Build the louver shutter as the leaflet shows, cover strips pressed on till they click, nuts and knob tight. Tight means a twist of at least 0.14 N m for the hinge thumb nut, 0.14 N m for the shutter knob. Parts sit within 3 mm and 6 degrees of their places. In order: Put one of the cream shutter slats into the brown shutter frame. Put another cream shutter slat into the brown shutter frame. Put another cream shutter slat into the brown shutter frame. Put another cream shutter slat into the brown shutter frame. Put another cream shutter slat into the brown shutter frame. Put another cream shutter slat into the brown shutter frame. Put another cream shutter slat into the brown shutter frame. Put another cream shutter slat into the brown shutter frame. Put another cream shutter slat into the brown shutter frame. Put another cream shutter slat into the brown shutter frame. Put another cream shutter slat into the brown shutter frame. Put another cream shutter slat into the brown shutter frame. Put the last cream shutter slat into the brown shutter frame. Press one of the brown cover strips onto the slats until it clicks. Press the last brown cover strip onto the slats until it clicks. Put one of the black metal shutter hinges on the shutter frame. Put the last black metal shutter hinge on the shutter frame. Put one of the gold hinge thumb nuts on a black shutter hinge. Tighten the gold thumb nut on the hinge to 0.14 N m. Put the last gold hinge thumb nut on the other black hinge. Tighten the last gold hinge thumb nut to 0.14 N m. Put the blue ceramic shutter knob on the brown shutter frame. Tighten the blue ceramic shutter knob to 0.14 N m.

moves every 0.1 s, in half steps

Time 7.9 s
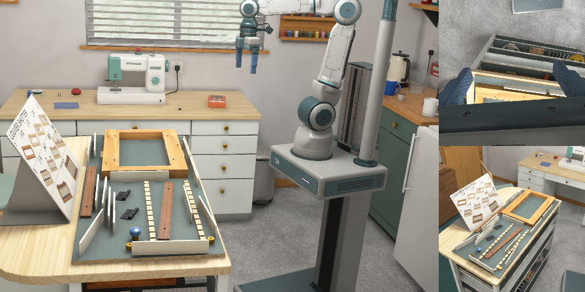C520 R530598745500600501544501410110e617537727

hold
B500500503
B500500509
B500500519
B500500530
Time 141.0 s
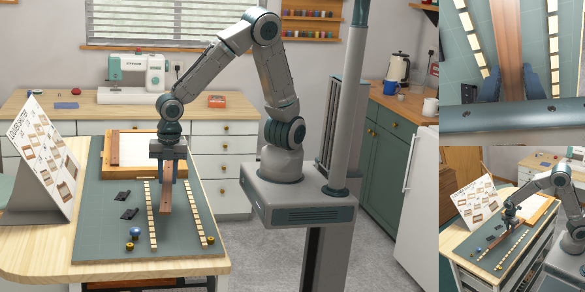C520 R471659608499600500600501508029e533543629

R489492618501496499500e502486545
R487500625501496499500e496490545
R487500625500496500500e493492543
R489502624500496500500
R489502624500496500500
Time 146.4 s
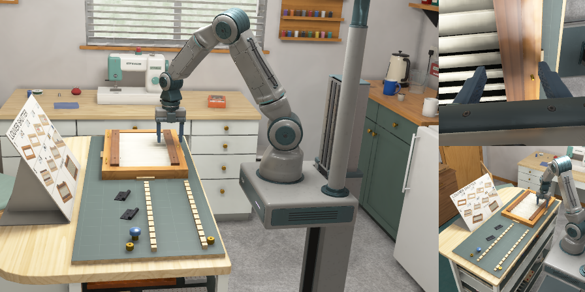C520 R461662710500600501598500520070e513548666

R484458435500474500500
R478482400500460500500
R472498384500452500500
R472500384500452500500
R472502384499452499500
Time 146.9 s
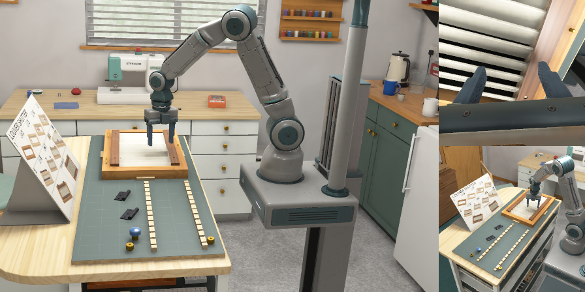C520 R455658684500600501584500554070e518545658

R472502384499454499500e499502463
R472502384500454500500e496504461
R472502384500452500500e495506465
R473502385499452501500e492508468
R473502385497452500500
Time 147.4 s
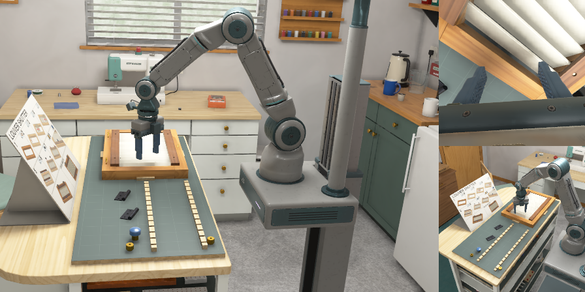C520 R447659654500600500554500584070e517546649

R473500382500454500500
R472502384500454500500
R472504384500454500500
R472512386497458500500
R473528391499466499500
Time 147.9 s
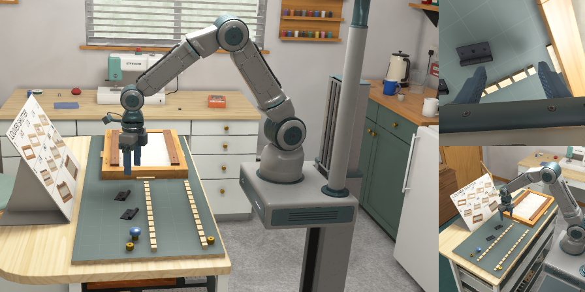C520 R440660624500600500517500598070e512551640

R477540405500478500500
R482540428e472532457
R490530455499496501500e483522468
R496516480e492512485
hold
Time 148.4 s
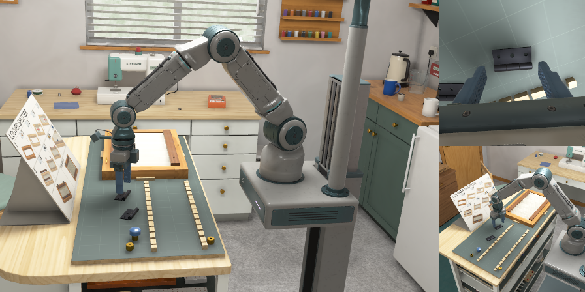C520 R437668610500600500510500600070e505558632

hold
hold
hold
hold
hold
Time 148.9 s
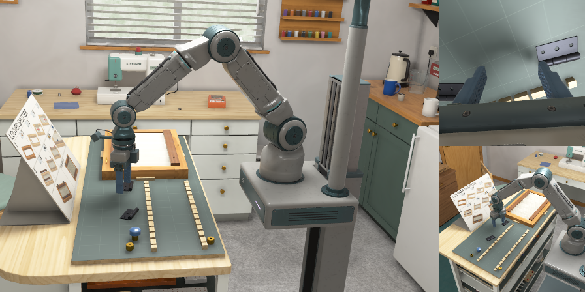C520 R437668610500600500510500600070e505558632

hold
R509490478500504500500
R518480454500506500500
R530470424500510500500
R535472410500510500500
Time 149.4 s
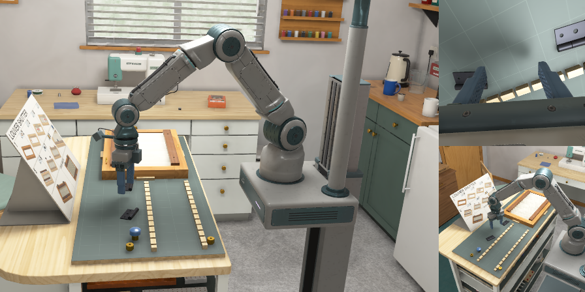C520 R441663599500600500515500599070e508557629

R539492402500510500500
R538514407
R530530427500504500500
R518530451
R509518478
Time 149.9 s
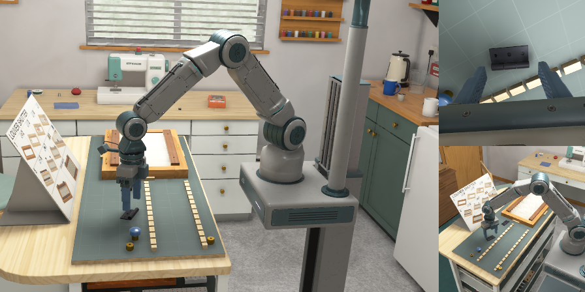C520 R448667581500600500519500598070e510559619

hold
hold
hold
hold
R500500500
R500510500
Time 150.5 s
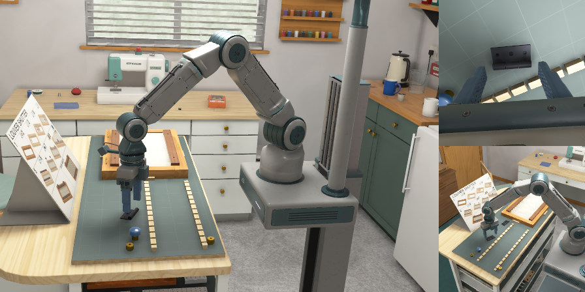C520 R448668580500600500519500598070e510560619

R500526500e495512485
R500536500e492516482
R501534499e491514486
R500524500e491510495
hold
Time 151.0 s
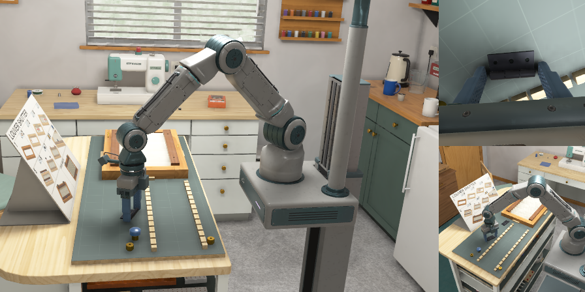C520 R448675580500600500519500598070e508563616

R500502500
hold
R500500500
R500500500501500501460
R500500500501500501460
R500500500500500500460
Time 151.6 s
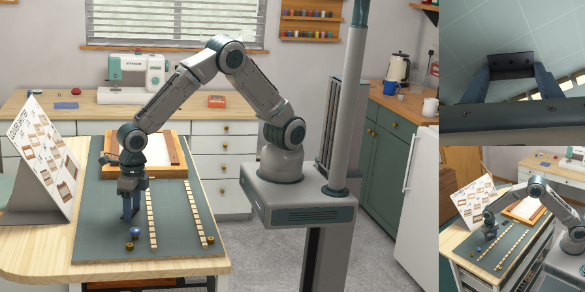C520 R448675580499600501519500598059e509563616

R499500501500500500490
R499484501500500500490
R500456500500500500490
R495430512500512500500
R484416532500532500500
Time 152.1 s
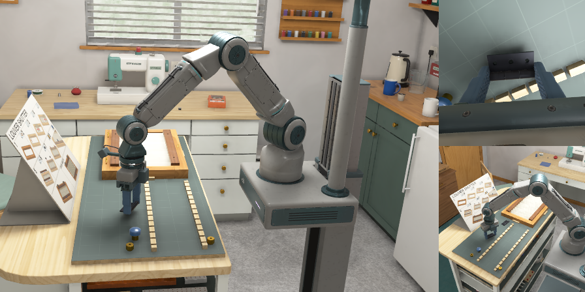C520 R448668581499600500522500598059e511560618

R471432558500556500500
R459462579500578500500
R452490592500592500500
R448498597500598500500e486506509
R451500597500598500500e482510505
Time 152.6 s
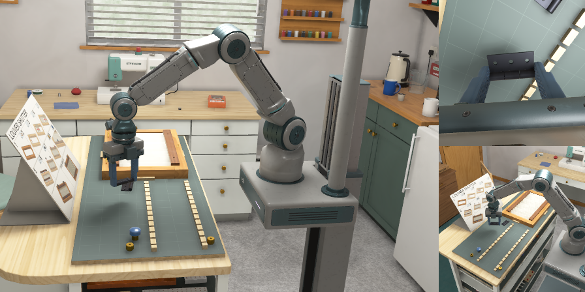C520 R438658601499600500579500562059e511557624

R451498597500598500500e478512506
R450498598500598500500e473514508
R450498598501598501500
R451500597501598501500
R451500597501598501500
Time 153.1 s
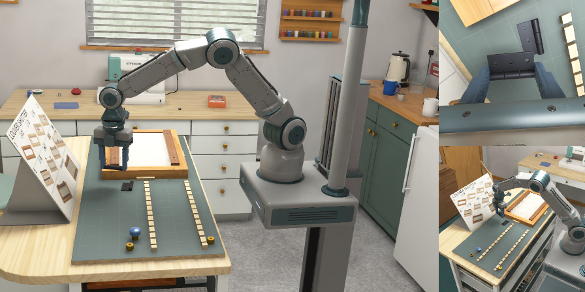C520 R427658623499600501599501487059e504561626

R450498598500598500500
R450498598500598500500e455536513
R451498597500598500500e454540514
R451498594501598501500e453544519
R459504582501582501500e457540520
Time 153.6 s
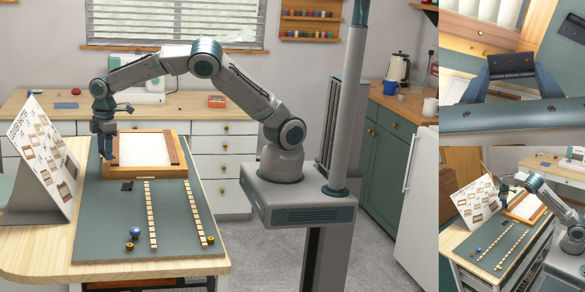C520 R414658648500600501554500416059e493570630

R471518558499556501500e465534517
R484522529499532501500
R495514512
hold
hold
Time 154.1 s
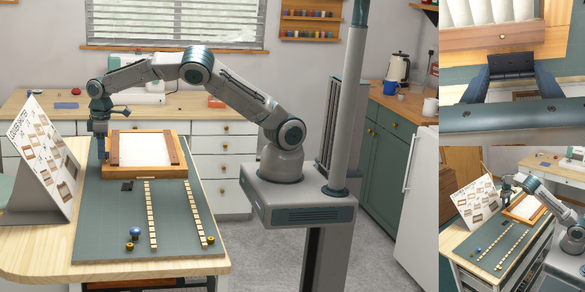C520 R409661659500600500519501402059e488575632

hold
R501502499
R503504500
R503508500
R503510500
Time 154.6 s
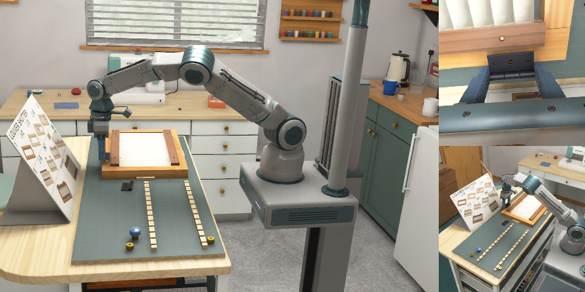C520 R409662659500600500520501402059e488575632

R501512499
R500512500
R500512500
R500512500
R500512500
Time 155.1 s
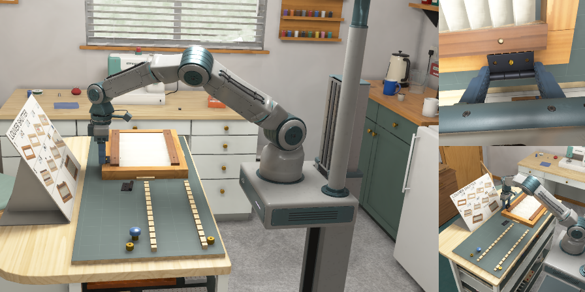C520 R409665659500600500520501402059e487576632

R500512500
R500512500
R500510500
R500510500
R500500500
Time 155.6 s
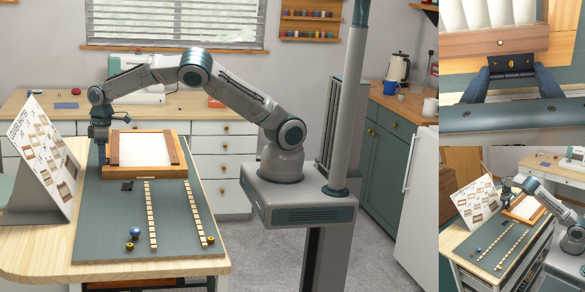C520 R409667659500600500520500402059e487577632

hold
hold
hold
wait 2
R501500501500500500511
hold
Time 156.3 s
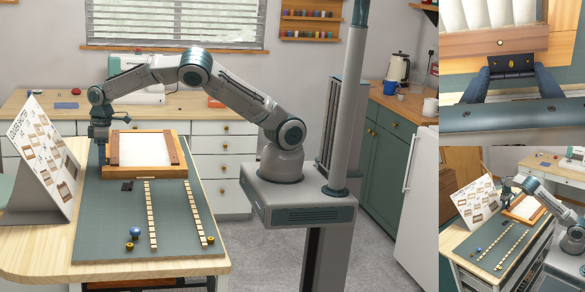C520 R409667659500600500520500402067e487577632

hold
hold
R500484500500502500500
R503456497500510500500
R508448491500532500500
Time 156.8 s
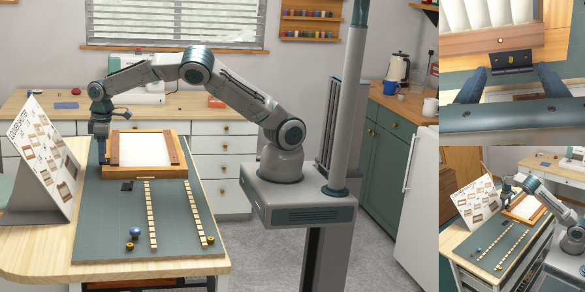C520 R410661659500600500515500401070e488575632

R516468482500566500500
R522490477500592500500
R525498474500602500500e518506451
R526500475500602500500e517510450
R525502474500602500500e517510453
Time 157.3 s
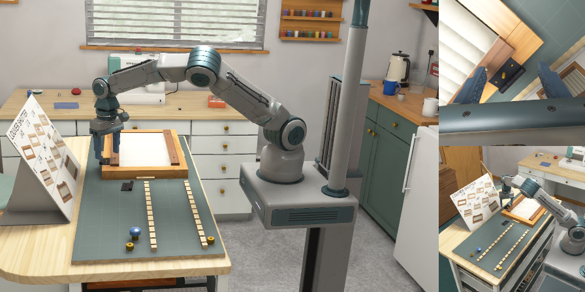C520 R415659653500600500445500416070e493574623

R523500475500602500500e517508456
R525500476500602500500e517510456
R523502475500602500500e518512457
R523502475500602500500e518516457
R525500476500602500500e520516458
